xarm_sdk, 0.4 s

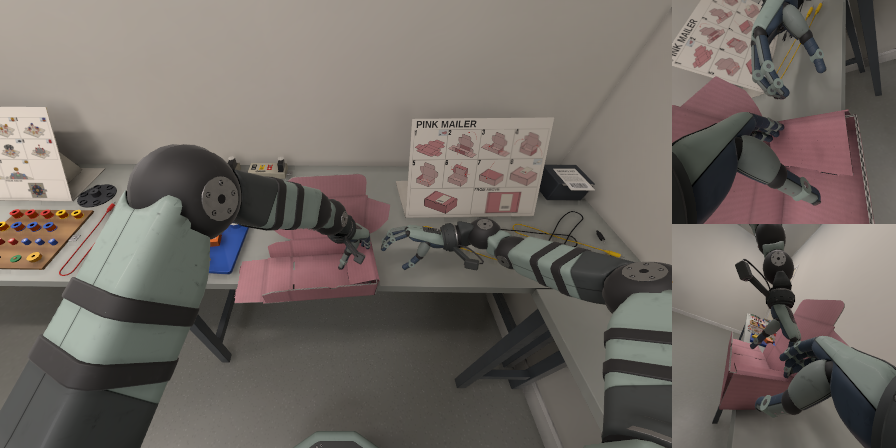R 529 -147 904, -22 64 -73, 45 74 51, 57, tips 13 4 105, 17 74 106, 4 74 105, -11 75 102. L 546 -49 885, -9 8 -99, -74 67 12, 81, tips 12 11 103, 18 -89 104, 3 -89 105, -11 -90 102. Base. Head 0 47. Camera 133 -2 1447, 68 0 -73, 0 -100 0
right.set_servo_cartesian([528.8, -146.8, 904.4, 145.5, -27.0, 165.9])
right.set_gripper_position(603)
right.move_thumb(12.7, 4.4, 104.6)
right.move_index(17.5, 74.2, 105.6)
right.move_middle(3.6, 74.2, 105.1)
right.move_ring(-10.7, 75.0, 101.8)
left.set_servo_cartesian([545.9, -48.7, 885.3, 173.2, -0.2, -132.1])
left.set_gripper_position(850)
left.move_thumb(12.4, 10.7, 103.1)
left.move_index(17.7, -89.3, 104.2)
left.move_middle(3.1, -88.9, 105.1)
left.move_ring(-10.5, -90.1, 102.1)
base.move(0.0, 0.0, 0.0)
head.move(-0.1, 47.1)

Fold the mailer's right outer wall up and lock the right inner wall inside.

right.set_servo_cartesian([523.9, -122.3, 892.5, 146.2, -14.0, 176.0])
right.set_gripper_position(606)
right.move_thumb(12.8, 4.1, 104.6)
right.move_index(17.5, 75.0, 105.6)
right.move_middle(3.6, 73.6, 105.1)
right.move_ring(-10.8, 74.8, 101.8)
left.set_servo_cartesian([545.2, -46.2, 879.9, 171.9, -0.1, -131.9])
left.move_thumb(12.3, 10.9, 103.4)
left.move_index(16.2, -89.1, 104.2)
left.move_middle(3.1, -89.9, 105.6)
base.move(0.2, -0.1, 0.0)
